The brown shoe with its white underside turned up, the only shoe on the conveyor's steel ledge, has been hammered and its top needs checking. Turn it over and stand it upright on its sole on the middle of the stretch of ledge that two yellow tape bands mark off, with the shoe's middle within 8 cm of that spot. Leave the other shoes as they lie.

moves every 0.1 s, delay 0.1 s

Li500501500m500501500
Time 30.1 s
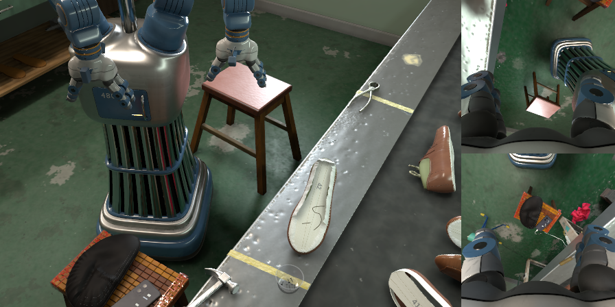C542 R422651469500600500599500489115t500428616i515570617m485570617e380572529 L506659502500600500401500512115t500572616i515429617m485429617e492556561

L501500500500499501500t500495500i500505500m500505500
L504502499501496503500
L509504498502492506500i500505500m500505500
L513507497502488510500t500496500i500504500m500504500
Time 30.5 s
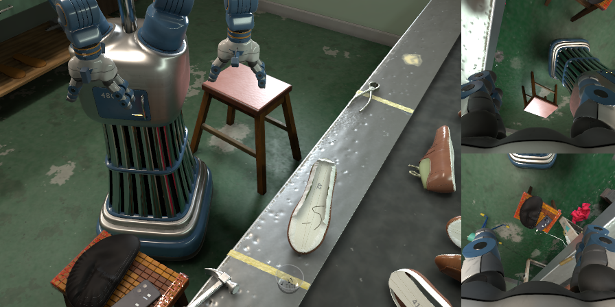C542 R422651469500600500599500489115t500428616i515570617m485570617e380572529 L507659502497600501400497507111t500568616i515434618m485434618e492556560

L518509496503484513500t500498501i500502501m500502501
L522511495504480515500t500491503i500507502m500507502
L525513494504478517500t500498500i500501500m500501500
L527514494504476519500t500493501i500505501m500505501
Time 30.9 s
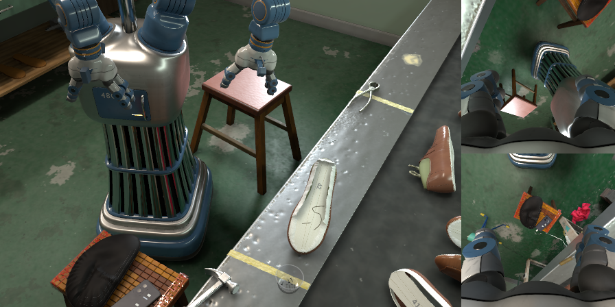C542 R422652469500600500599500489115t500428616i515570617m485570617e380572529 L516664500476597503405477480102t500563617i515438619m485438619e496561551

L528514494504475520500t500489501i500508501m500508501
L528514493504475520500t500503499i500497499m500497499
L527515493504475520500t500499500i500501500m500501500
L527515493505474520500t500508498i500495498m500495498
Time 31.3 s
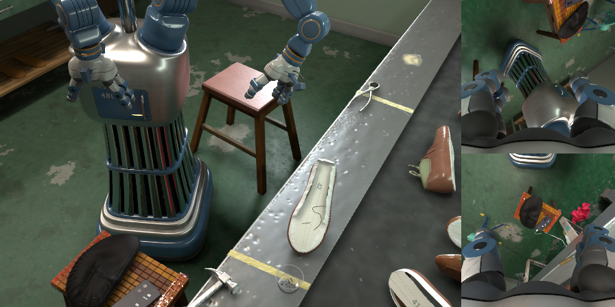C542 R422652469500600500599500489115t500428616i515570617m485570617e380572529 L529671496445583492435451442096t500559618i515441619m485441619e510578537

L527515493505474520500t500505498
R500499501 L527515493504475520500
L527516493504475520500t500502499
L526516493505475519500
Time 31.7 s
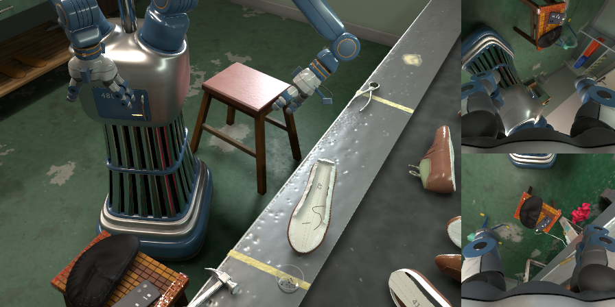C542 R422651469500600500599500489115t500428616i515570617m485570617e380571529 L542678493428564473479443421103t500564616i515438617m485438617e523598534

L526516492505475519500
L526516492504474520500
L525516492504474520500
L525516491505474520500
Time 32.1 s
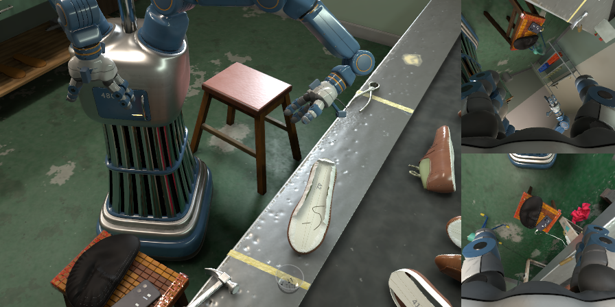C542 R422651469500600500599500489115t500428616i515570617m485570617e380571529 L553685490427545448527450418104t500564616i515438617m485438617e532617538

L524516490505474520500
L524516489504475520500
L523517488504475519500
L521517487505476518500
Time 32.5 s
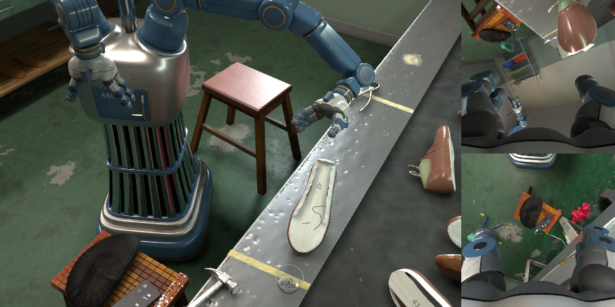C542 R422651469500600500599500489115t500428616i515570617m485570617e380571529 L563691486438530428564468431104t500564616i515438617m485438617e536628542

L518516486505478517500
L515515486504480515500
L510513486503483512500
L505511487503487510500
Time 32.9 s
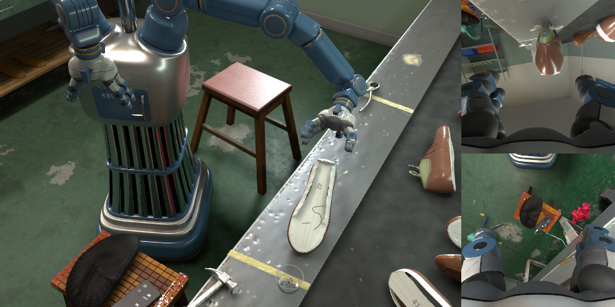C542 R422651469500600500599500489115t500428616i515570617m485570617e380571529 L570698480457522412588491454104t500564616i515438617m485438617e537636545

L501508490502491507500
L500505493501495503500
L499502496500498501500
hold
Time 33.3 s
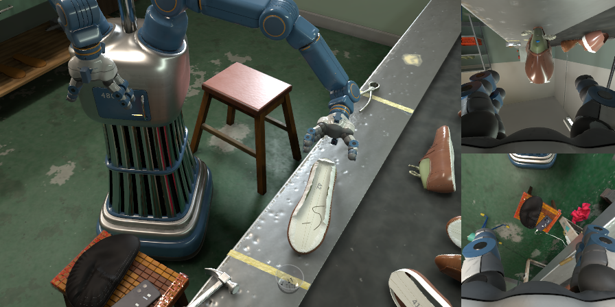C542 R422651469500600500599500489115t500428616i515570617m485570617e380571529 L571702476466521408594500465104t500564616i515438617m485438617e537637544

hold
hold
hold
L499501494t500499500i500501500m500501500
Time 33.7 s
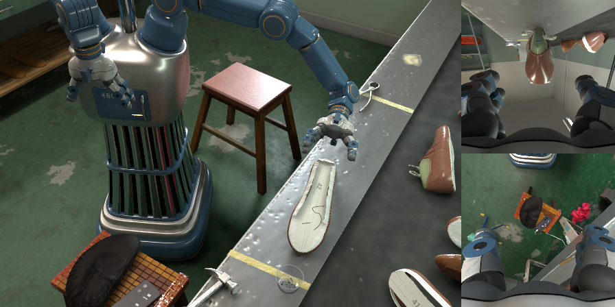C542 R422651469500600500599500489115t500428616i515570617m485570617e380572529 L571702476466521408594500465104t500564616i515438617m485438617e537637544

L496502487t500497500i500503500m500503500
L493504479t500497501i500502501m500502501
L491506473500501500500t500492501i500506501m500506501
L490507471t500496500i500505500m500505500
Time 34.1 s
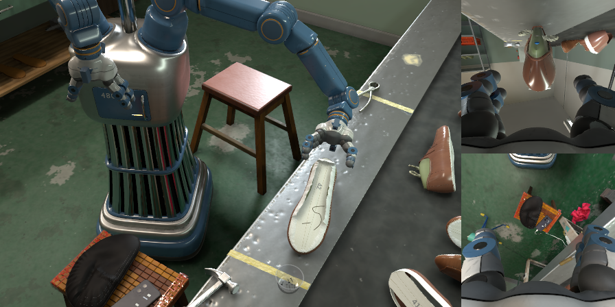C542 R422651469500600500599500489115t500428616i515570617m485570617e380571529 L569703469465520408594500465100t500561616i515440618m485440618e536639542

L490506471t500498500i500502500m500502500
L491505474t500492501i500507501m500507501
L492504478t500497500i500503500m500503500
L494503484t500497499i500503499m500503499
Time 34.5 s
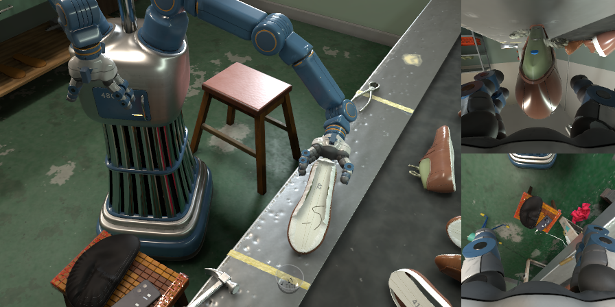C542 R422651469500600500599500489115t500428616i515570617m485570617e380571529 L564706455465520409593500464086t500554617i515446618m485446618e531646535

L496502490t500499499i500502499m500502499
L498501496i500499499m500499499
Lt500495500i500504500m500504500
Lt500499500i500502500m500502500
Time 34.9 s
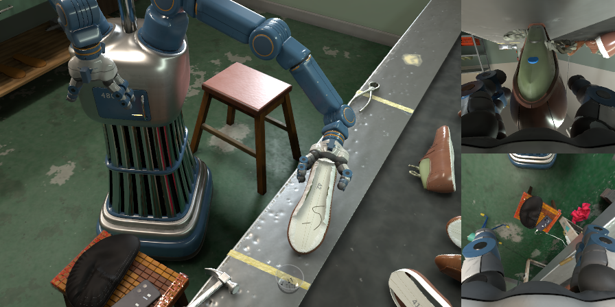C542 R422651469500600500599500489115t500428616i515570617m485570617e380571529 L563707453465520409593500464084t500553616i515447617m485447617e530648534

Lt500497500i500504500m500504500
Lt500491500i500508500m500508500
Lt500496500i500505500m500505500
Lt500496500i500505500m500505500
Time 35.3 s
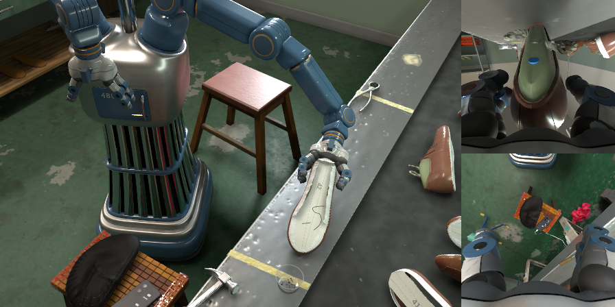C542 R422651469500600500599500489115t500428616i515570617m485570617e380572529 L563707453465520409593500464072t500547616i515453617m485453617e530648534

Lt500498500i500505500m500505500
Lt500500499i500505500m500505500
Li500505500m500505500
Lt500501500i500505500m500505500
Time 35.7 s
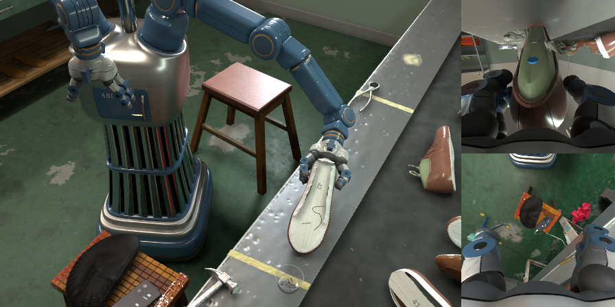C542 R422651469500600500599500489115t500428616i515570617m485570617e380572529 L563707453465520409593500464067t500547616i515457617m485457617e530648534

Li500505500m500505500
Li500505500m500500499
Li500505500m500499500
Li500505500
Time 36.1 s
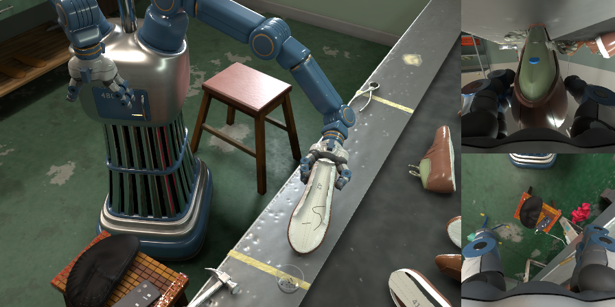C542 R422651469500600500599500489115t500428616i515570617m485570617e380572529 L563707453465520409593500464065t500548616i515462617m485459617e530647534

Li500505500
Lt500495499i500503499m500504499
Lt500488499i500508498m500509499
Lt500482496i500513496m500514497
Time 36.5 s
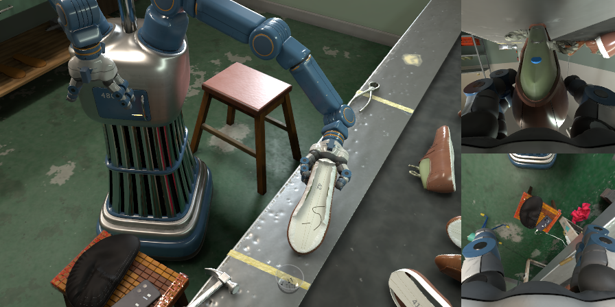C542 R422651469500600500599500489115t500428616i515570617m485570617e380572529 L563707453465521409593500464062t500546616i515464617m485460617e530648534

Lt500482497i500513496
Lt500481496i500515495m500515497
hold
hold
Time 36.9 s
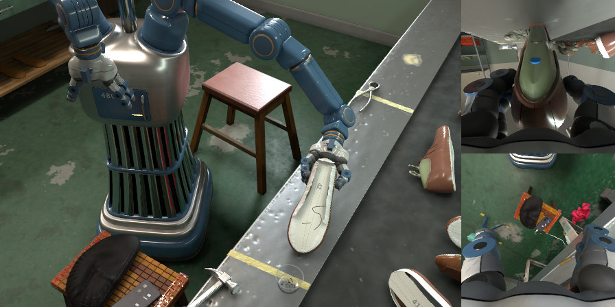C542 R422651469500600500599500489115t500428616i515570617m485570617e380572529 L563707453465520409593500464059t500545616i516465617m485461617e530648534

L498495498503499499500
L496490497506498498500
L493481494510497496500
L489474492514496494500
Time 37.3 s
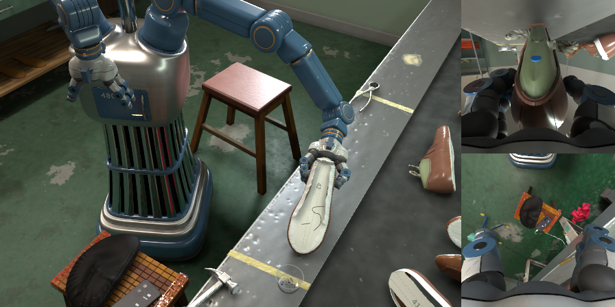C542 R422651469500600500599500489115t500428616i515570617m485570617e380572529 L562705452467527409594501466059t500545616i516465617m485461617e531641533

L485469488516496491500
L482469487517497488500i498515496e474435481
L481469484517501482500e468443480
L480470482517506477500
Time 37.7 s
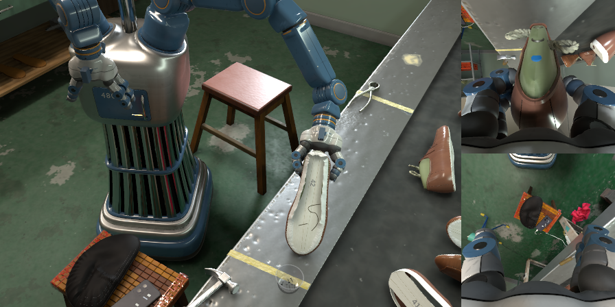C542 R422651469500600500599500489115t500428616i515570617m485570617e380571529 L555692446478552418595493470059t500545616i516465617m486461617e524613526

L480472480517512474500
L482474478517518473500
L484477477517523473500
L485480479518525475500
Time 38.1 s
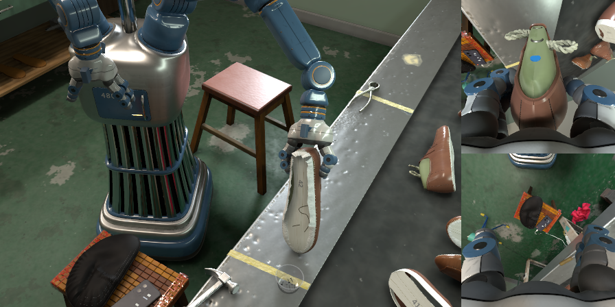C542 R422651469500600500599500489115t500428616i515570617m485570617e380571529 L546681437489578438578468446059t500544616i516465618m485461617e508597517

L487481484517528478500
L490482490516530480500
L495483500513532482500
L499485510511533484500
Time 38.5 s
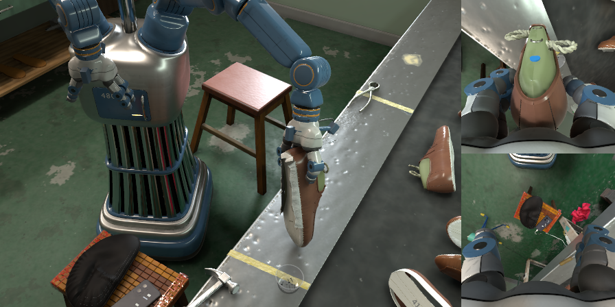C542 R422652468500600500599500489115t500428616i515570617m485570617e380571529 L541674430496593464535468412059t500544616i516465618m485460617e496601508

L505487518510534486500
L509489523509535488500
L513493525509535490500
L516496525509535491500
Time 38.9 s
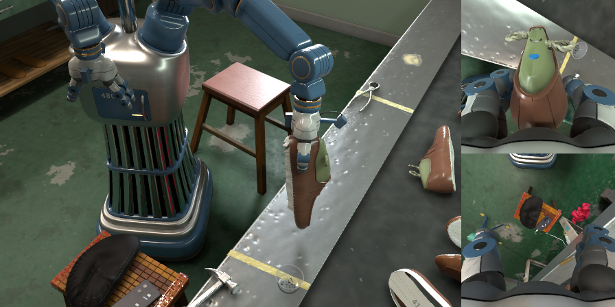C542 R422651468500600500599500489115t500428616i515570617m485570617e380571529 L544670438500598480479481404059t500544616i515465618m484460617e495600507

L518497523509535492500
L519498521510535492500
L521498519510535492500
L522498518510535492500
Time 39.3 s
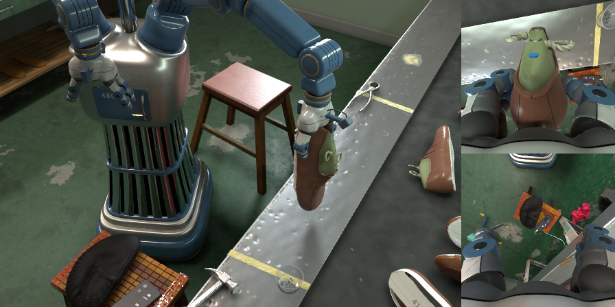C542 R422651468500600500599500489115t500428616i515570617m485570617e380571529 L554670449507600496426502432059t500544616i515465618m484460617e500602509

L523498517509534493500i499516494m502516496
L523498516508533494500
L523498515507530494500
L521498513506526495500
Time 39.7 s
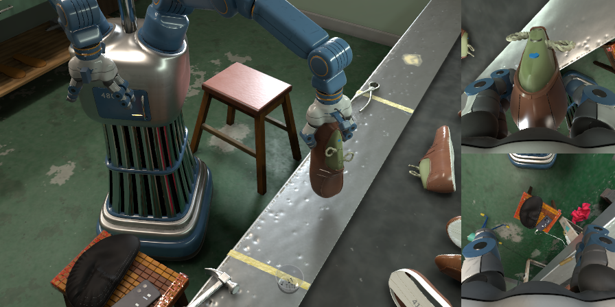C542 R422651469500600500599500489115t500428616i515570617m485570617e380571529 L563671455515599503405515472059t500544616i515465618m484461617e503604510

L519498511505522496500
L516498509504518496500
L511498506502512497500
L506497504501507499500
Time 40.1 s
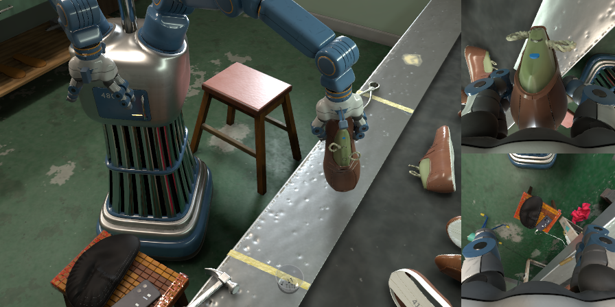C542 R422651469500600500599500489115t500428616i515570617m485570617e380571529 L571671460522597504403522505059t500544616i516465618m485461617e506604512

L502497502500503499500
hold
hold
hold
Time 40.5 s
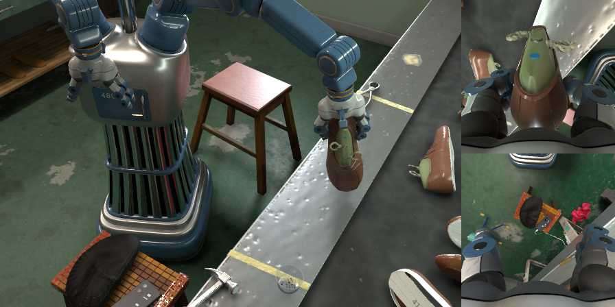C542 R422651469500600500599500489115t500428616i515570617m485570617e380571529 L572672460523597504403523508059t500544616i516465618m485461617e506604512

hold
hold
L499495501
hold
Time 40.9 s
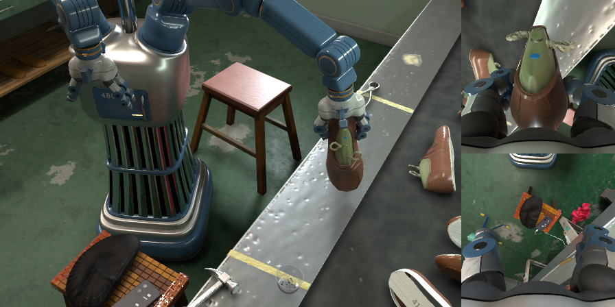C542 R422651468500600500599500489115t500428616i515570617m485570617e380571529 L572671460523597504403522508059t500544616i516465618m485461617e506604512

hold
Li497515494
hold
L500497501
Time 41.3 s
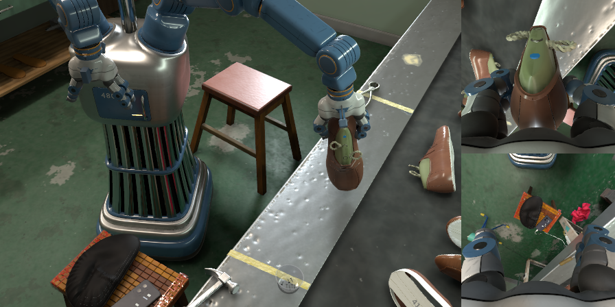C542 R422651468500600500599500489115t500428616i515570617m485570617e380571529 L572671460523597504403523508059t500544616i516465618m485461617e506603512

L501499504497500500500
L501502509494501501500
L503505518490501502500
L506506526487500504500
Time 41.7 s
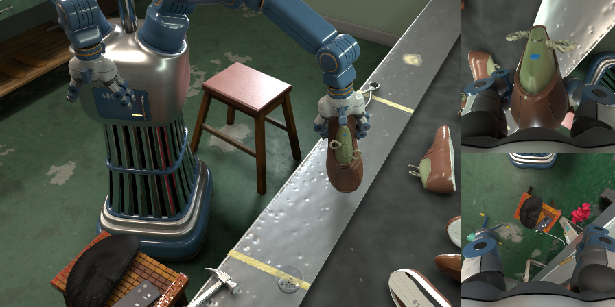C542 R422652468500600500599500489115t500428616i515570617m485570617e380571529 L572673463521598498403522507059t500544616i516465618m485461617e506600514

L510507534484501506500
L514509539481503508500
L517514542479504510500
L519518541478504511500
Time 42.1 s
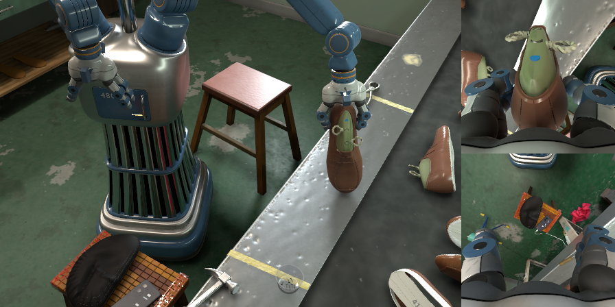C542 R422651469500600500599500489115t500428616i515570617m485570617e380571529 L577677478511596473401513505059t500544616i515465617m484461617e514589529

L518523539476505511500
L516527537475506509500e537529546
L512530535475504507500
L508532531475503505500
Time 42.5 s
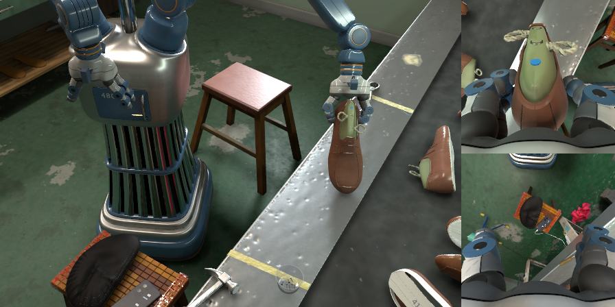C542 R422651469500600500599500489115t500428616i515570617m485570617e380572529 L586690496494577437401501510059t500544616i515466617m484461617e534599555

L505532528475502504500
L503533524476501503500
L502533520478500502500
L501532516480500502500
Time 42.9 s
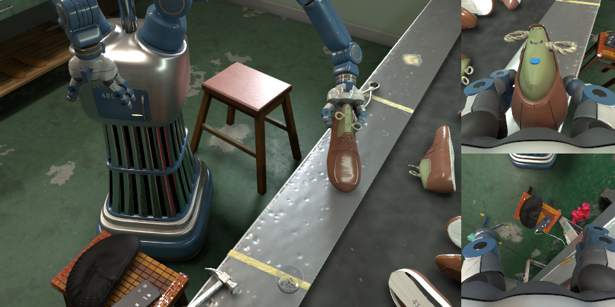C542 R422651469500600500599500489115t500428616i515570617m485570617e380572529 L588705507490550414401500512059t500544616i515465617m484461617e542622572

L500530511482500502500i498515496m504515496
L500527508485500502500
L500521506489500501500
L499515505492500501500
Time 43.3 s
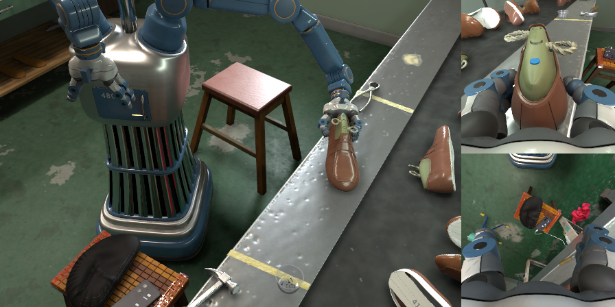C542 R422651469500600500599500489115t500428616i515570617m485570617e380572529 L588716511489530405401500512059t500544616i515465617m484461617e543641576

L499510503
L500507501499500500500
hold
L499501500500500500500
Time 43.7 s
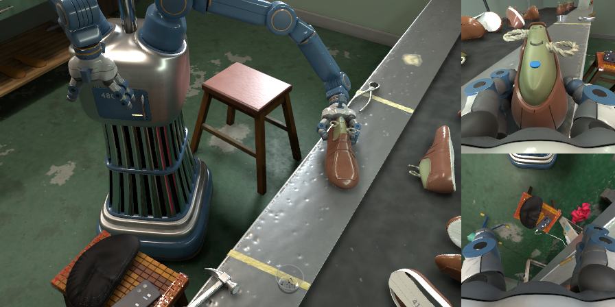C542 R422651469500600500599500489115t500428616i515570617m485570617e380572529 L588720512489524404401500512059t500544616i515465617m484461617e541652577

hold
hold
hold
L500501499t500491498i499508498m501508498
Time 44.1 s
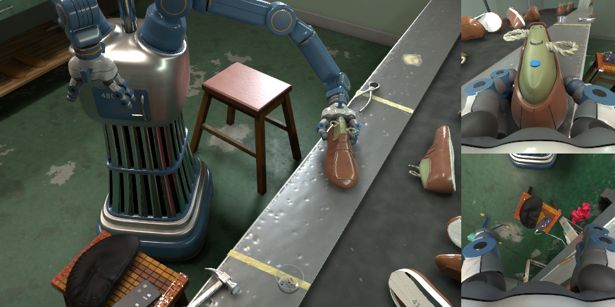C542 R422651469500600500599500489115t500428616i515570617m485570617e380572529 L588720512489523403401500511059t500544616i515465617m485461617e541652577

L500500499t500501500i500501500m500501500
L500499499i500499500m500499500
Lt500501500i500498500m500498500
L499499499t500501500i500498500m500498500
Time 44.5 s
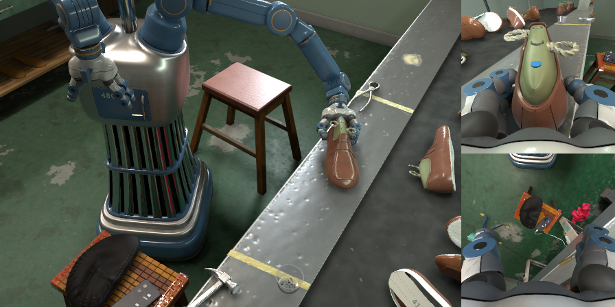C542 R422651469500600500599500489115t500428616i515570617m485570617e380572529 L588720512489524404401500511062t500546616i516464617m484460617e541652577

L500498500t500502500i500497500m500497500
L501497506t500509500i500486500m501490500
L501494513t500513500i500480500m501485500
L502487521t500517500i500478500m501483500
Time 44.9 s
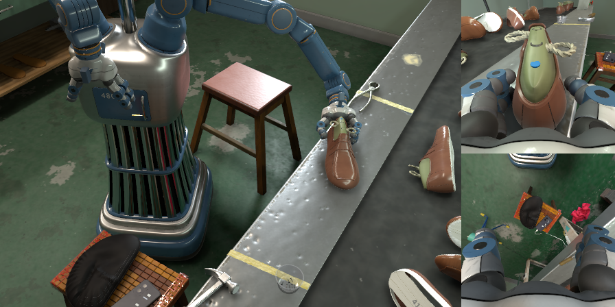C542 R422651469500600500599500489115t500428616i515570617m485570617e380572529 L588718515489524404401500512077t500553616i516455618m485452618e541650579

L504480527m500486500
L503471527t500507500i500490500
L502465524
L502461518
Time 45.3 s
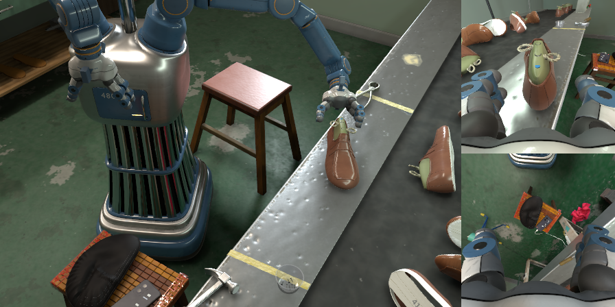C542 R422651469500600500599500489115t500428616i515570617m485570617e380572529 L590707526489524404401500511103t500564616i516439618m485439618e542638586

L502462513
L501469508m500499500
R500500500 L500479505
L500489502
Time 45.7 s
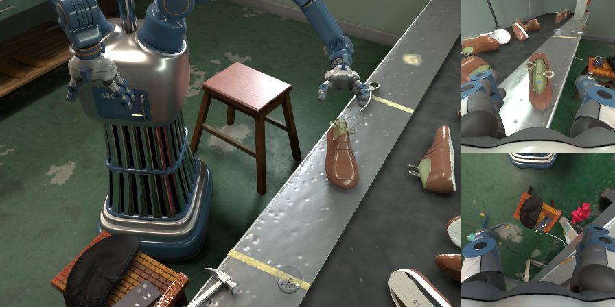C542 R422651469500600500599500489115t500428616i515570617m485570617e380572529 L590693530489524404401500511104t500565616i516438618m485438618e542625589

hold
hold
hold
hold
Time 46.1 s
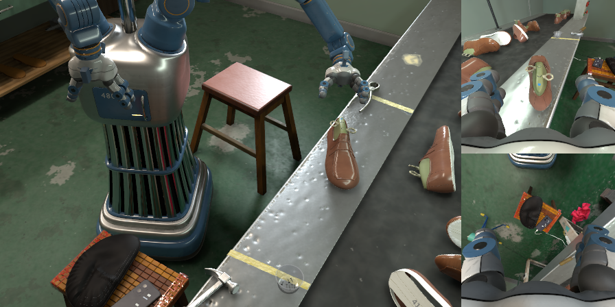C542 R422651469500600500599500489115t500428616i515570617m485570617e380572529 L590692530489524404401500511104t500565616i516438618m485438618e542624589

hold
L501501500
hold
L500500500
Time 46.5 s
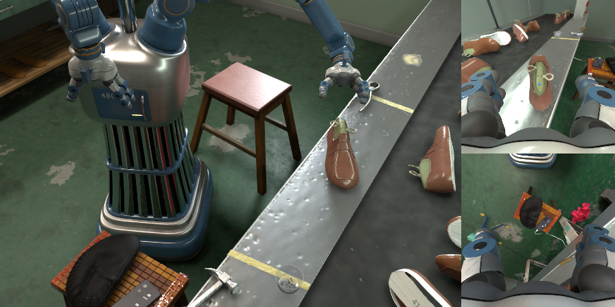C542 R422651469500600500599500489115t500428616i515570617m485570617e380572529 L590693530489524404401500512104t500565616i516438618m485438618e542625589

hold
hold
hold
hold
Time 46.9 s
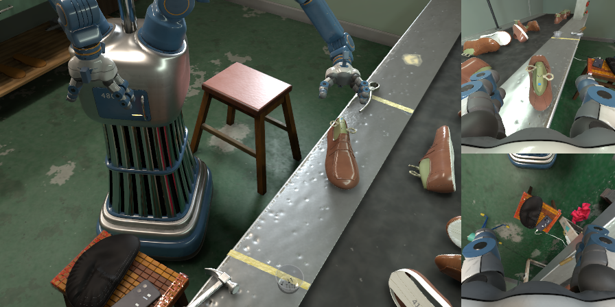C542 R422651469500600500599500489115t500428616i515570617m485570617e380572529 L590693530489524404401500512104t500565616i516438618m485438618e542625589

hold
hold
hold
hold
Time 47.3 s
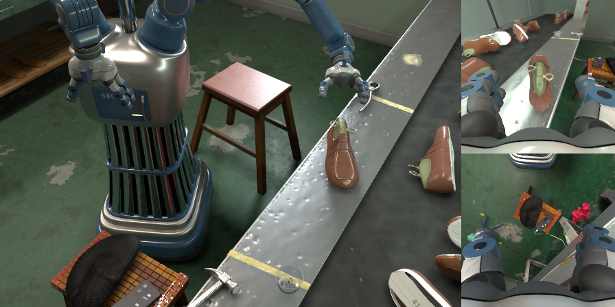C542 R422651469500600500599500489115t500428616i515570617m485570617e380572529 L590693530489524404401500512104t500565616i516438618m485438618e542625589

hold
hold
hold
hold
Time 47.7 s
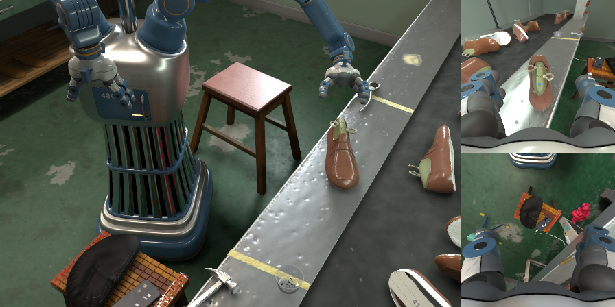C542 R422651469500600500599500489115t500428616i515570617m485570617e380572529 L590693530489524404401500512104t500565616i516438618m485438618e542625589

hold
hold
hold
hold
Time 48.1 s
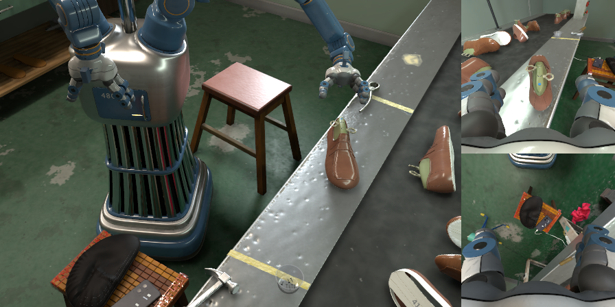C542 R422651469500600500599500489115t500428616i515570617m485570617e380572529 L590693530489524404401500512104t500565616i516438618m485438618e542625589

done
